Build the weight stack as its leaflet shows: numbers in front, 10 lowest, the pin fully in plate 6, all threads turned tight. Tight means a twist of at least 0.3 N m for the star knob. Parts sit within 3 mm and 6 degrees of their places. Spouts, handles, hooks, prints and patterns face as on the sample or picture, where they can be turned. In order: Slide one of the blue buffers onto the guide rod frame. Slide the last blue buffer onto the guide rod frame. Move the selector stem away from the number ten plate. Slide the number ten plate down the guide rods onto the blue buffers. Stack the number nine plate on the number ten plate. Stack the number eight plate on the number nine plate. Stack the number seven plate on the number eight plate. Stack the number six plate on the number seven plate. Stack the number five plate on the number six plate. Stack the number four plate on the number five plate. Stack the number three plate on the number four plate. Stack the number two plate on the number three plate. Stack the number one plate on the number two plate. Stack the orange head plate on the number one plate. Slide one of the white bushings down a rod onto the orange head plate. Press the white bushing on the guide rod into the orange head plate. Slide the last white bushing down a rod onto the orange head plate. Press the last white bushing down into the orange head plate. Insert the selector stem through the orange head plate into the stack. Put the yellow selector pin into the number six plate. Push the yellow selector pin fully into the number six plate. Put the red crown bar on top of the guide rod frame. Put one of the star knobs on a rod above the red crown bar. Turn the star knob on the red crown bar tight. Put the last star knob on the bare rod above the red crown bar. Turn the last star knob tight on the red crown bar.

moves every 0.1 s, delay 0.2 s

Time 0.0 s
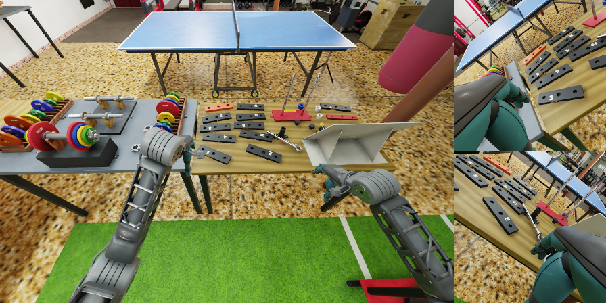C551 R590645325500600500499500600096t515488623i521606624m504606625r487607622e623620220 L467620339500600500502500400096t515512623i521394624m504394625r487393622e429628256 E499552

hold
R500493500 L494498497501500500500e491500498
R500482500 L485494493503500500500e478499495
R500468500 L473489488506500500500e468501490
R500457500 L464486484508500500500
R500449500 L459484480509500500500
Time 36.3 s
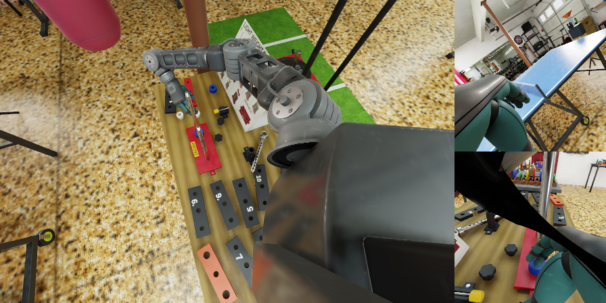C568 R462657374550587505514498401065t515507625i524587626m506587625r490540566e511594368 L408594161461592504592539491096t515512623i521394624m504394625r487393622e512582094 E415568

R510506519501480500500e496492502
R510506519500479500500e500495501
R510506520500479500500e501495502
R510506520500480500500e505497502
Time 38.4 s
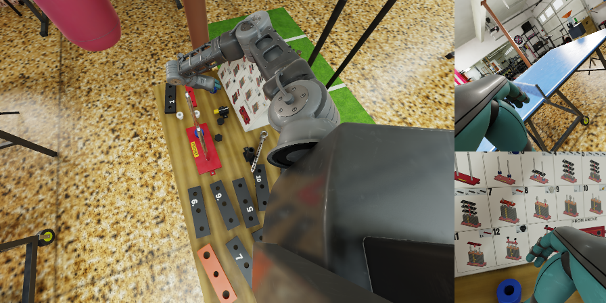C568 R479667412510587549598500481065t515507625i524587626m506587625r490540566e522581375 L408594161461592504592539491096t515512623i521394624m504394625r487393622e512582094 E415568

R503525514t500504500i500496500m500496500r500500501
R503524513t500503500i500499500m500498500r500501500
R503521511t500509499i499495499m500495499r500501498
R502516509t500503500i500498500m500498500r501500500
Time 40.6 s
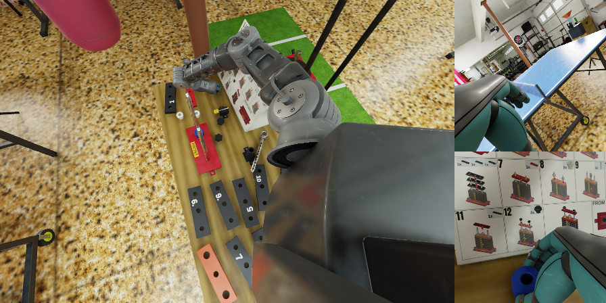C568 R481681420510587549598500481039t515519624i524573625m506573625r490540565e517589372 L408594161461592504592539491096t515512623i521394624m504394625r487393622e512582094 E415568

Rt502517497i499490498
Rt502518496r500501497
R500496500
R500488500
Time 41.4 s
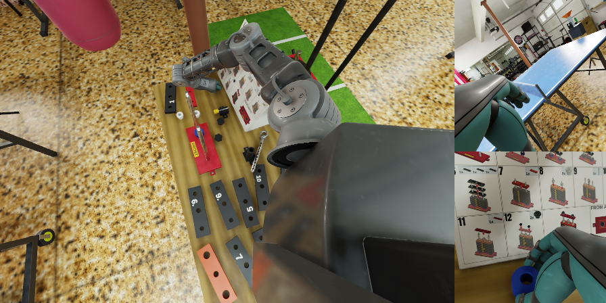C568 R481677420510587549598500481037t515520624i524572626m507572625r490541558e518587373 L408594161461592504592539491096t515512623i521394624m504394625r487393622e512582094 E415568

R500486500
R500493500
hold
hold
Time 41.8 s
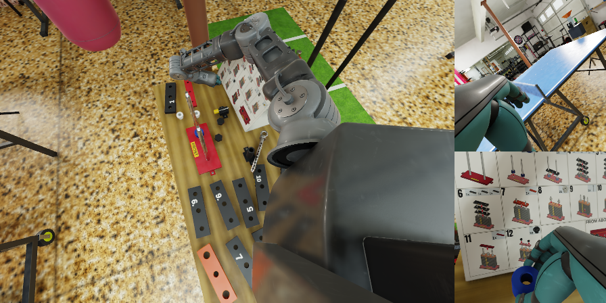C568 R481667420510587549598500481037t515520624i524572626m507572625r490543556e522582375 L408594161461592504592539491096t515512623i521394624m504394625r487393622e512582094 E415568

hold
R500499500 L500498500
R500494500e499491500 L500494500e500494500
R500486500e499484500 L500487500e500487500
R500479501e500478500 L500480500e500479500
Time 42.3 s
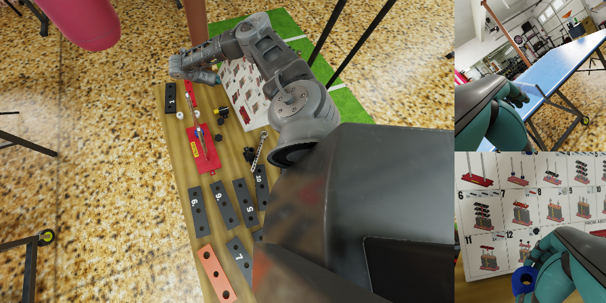C568 R480667420510587549598500481037t515520624i524572626m507572625r490543556e522582375 L408594161461592504592539491096t515512623i521394624m504394625r487393622e512582094 E415568

R500475500e501476501 L500475500e499476500
R500473500e502475501 L500472500e498475499
R500476500e502479501 L500476500e499478500
R500479500e501480500 L500479500e500479500
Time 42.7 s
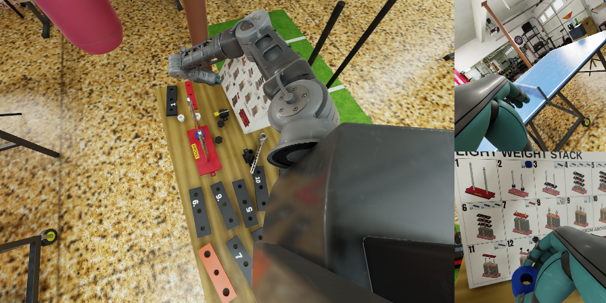C568 R481666420510586549598500481037t515520624i524572626m507572625r490543556e522581375 L408593161461592504592539491096t515512623i521394624m504394625r487393622e512582094 E415568

R500482500e499480499 L500481500e500481500
R500481500e499480500 L500480500e500480500
R500481500e500481500 L500481500e500481500
R500481500e500481500 L500482500e500481500
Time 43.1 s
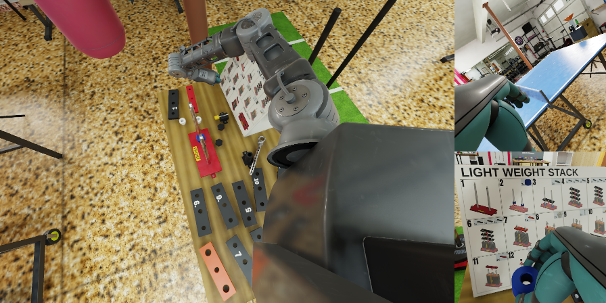C568 R481665420510587549598500481037t515520624i524572626m507572625r490543556e522580375 L408592161461592504592539491096t515512623i521394624m504394625r487393622e512581094 E415568

R500481500e500481500 L500482500e500482500
R500481500e500482500 L499481500e500482500
R500481500e500481500 L500481500e500481500
R500482500e500481500 L500481500e500481500
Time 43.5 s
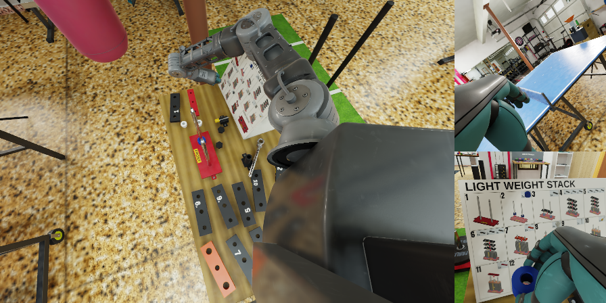C568 R481665420510587549598500481037t515520624i524572626m507572625r490543556e522579375 L408592161461592504592539491096t515512623i521394624m504394625r487393622e512580094 E415568

R500482500e500482500 L500482500e500482500
R500485500e499483499 L500485500e501484501
R500491500e498487499 L500491500e502488501
hold
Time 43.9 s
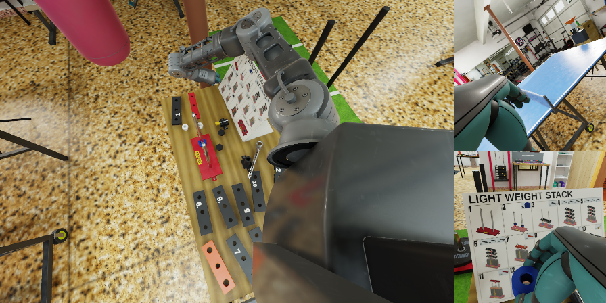C568 R481665420510587549598500481037t515520624i524572626m507572625r490543556e522580375 L408592161461592504592539491096t515512623i521394624m504394625r487393622e512581094 E415568

hold
hold
hold
hold
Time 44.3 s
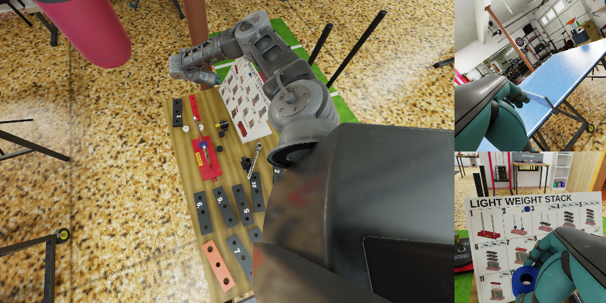C568 R481667420510587549598500481037t515520624i524572626m507572625r490543556e522581375 L408594161461592504592539491096t515512623i521394624m504394625r487393622e512582094 E415568

R500494490500502500500
R499488478500503500500
R498481466500505500500
R498477458500506500500
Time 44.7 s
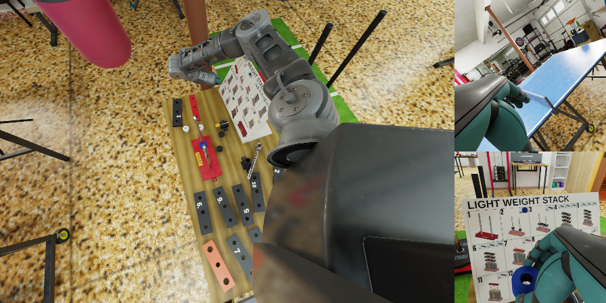C568 R481666419510587549598500480037t515520624i524572626m507572625r490543556e522581375 L408594161461592504592539491096t515512623i521394624m504394625r487393622e512582094 E415568

R498475453500507500500
R498475451500508500500
R498474450500508500500
R499474451500508500500
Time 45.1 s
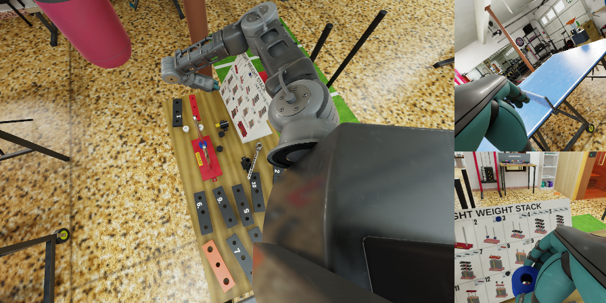C568 R480658403513586548596500473037t515520624i524572626m507572625r490543556e525577376 L408594161461592504592539491096t515512623i521394624m504394625r487393622e512582094 E415568

R499478458500507499500e498492501
R498481465499506499500e494488501
R498483469499505500500e493486501
R499482467500505500500e493486501
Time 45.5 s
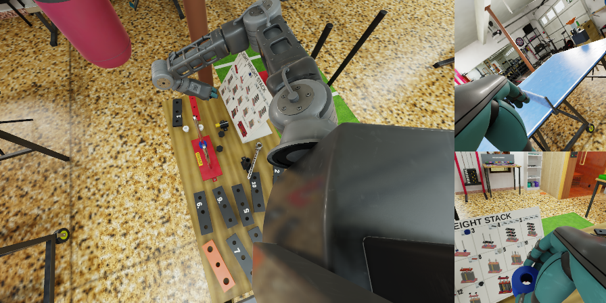C568 R479648383518586547593500463037t515520624i524572626m507572625r490543556e526574377 L408594161461592504592539491096t515512623i521394624m504394625r487393622e512582094 E415568

R499481463500506500500t503518496e492489500
R498479459500507500500e489489500
R498478455499507500500e488490499
R498477451499507500500
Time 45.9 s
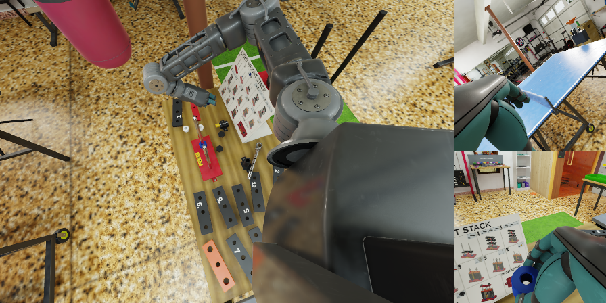C568 R479639367522586546590501456037t516520624i524572626m507572625r490543556e523569377 L408594161461592504592539491096t515512623i521394624m504394625r487393622e512582094 E415568

R498480448499508499500
R498485447500508499500
R498490446500508500500
R498494445499508500500e474497493
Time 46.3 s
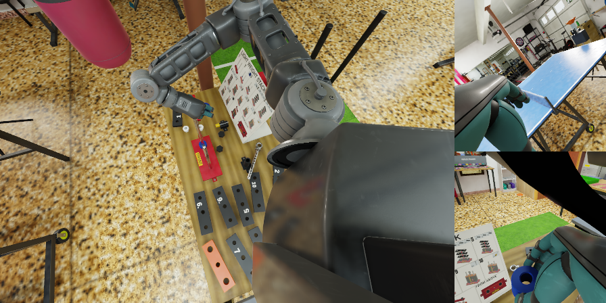C568 R478631347527586543585500447037t516520624i524572626m507572625r490543556e518566376 L408594161461592504592539491096t515512623i521394624m504394625r487393622e512582094 E415568

R497498445499508500500
R497501450499507500500
R498505460499505500500
R499509474499504500500
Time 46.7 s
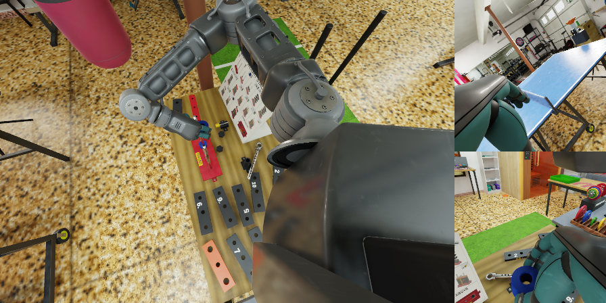C568 R477629325531586540578500438037t516520624i524572626m507572625r490543556e508565373 L408594161461592504592539491096t515512623i521394624m504394625r487393622e512582094 E415568

R499514488t500518496m499492498
R500515497
R500510500
hold
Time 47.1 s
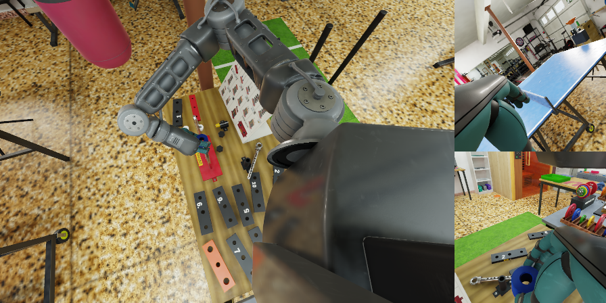C568 R477633316533586538576500434037t516520624i524572626m506572625r490543556e501567370 L408594161461592504592539491096t515512623i521394624m504394625r487393622e512582094 E415568

hold
hold
R500501500
R500503500
R500505500
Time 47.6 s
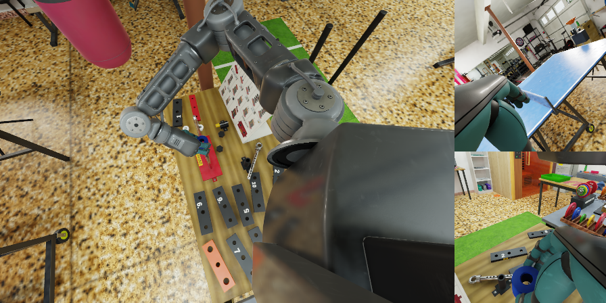C568 R477634316533586538576500435037t515520624i524572626m506572625r490543556e501568370 L408594161461592504592539491096t515512623i521394624m504394625r487393622e512582094 E415568

R500506500
R500506500499500500500
R500506500
R500506500
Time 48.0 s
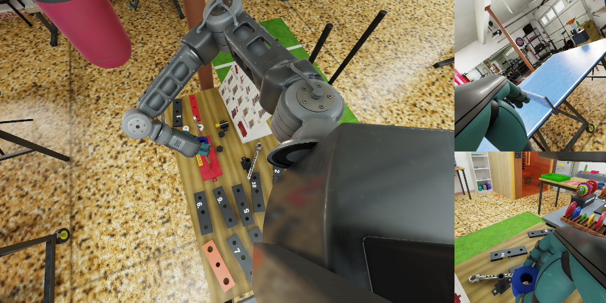C568 R477636316533586538576500435037t515520624i524572626m506572625r490543556e500568370 L408594161461592504592539491096t515512623i521394624m504394625r487393622e512582094 E415568

R500506500500500499500
R500506500499500499500
R500506500
R500506500
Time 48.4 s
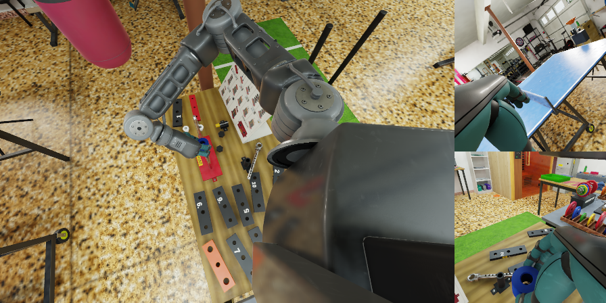C568 R477639316534587537576499435037t515520624i524572626m506572625r490543556e500569370 L408594161461592504592539491096t515512623i521394624m504394625r487393622e512582094 E415568

R500506499
R500506500
R500506500
R500506500
